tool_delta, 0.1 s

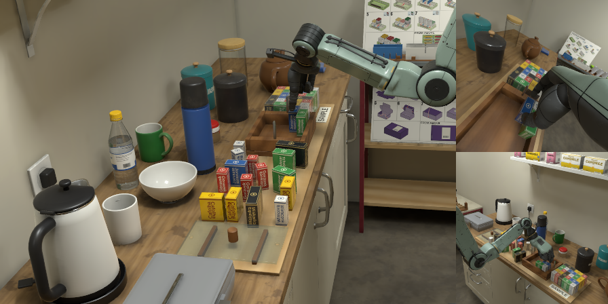R 139 656 1726, -19 98 8, 22 -3 97, 28, tips 19 24 149, 20 90 150, 8 52 89, -14 48 80. Camera 776, -4 42 91, 100 9 0

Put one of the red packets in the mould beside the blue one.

R509471482503498484499t500502500i500496500m500500500r500501499
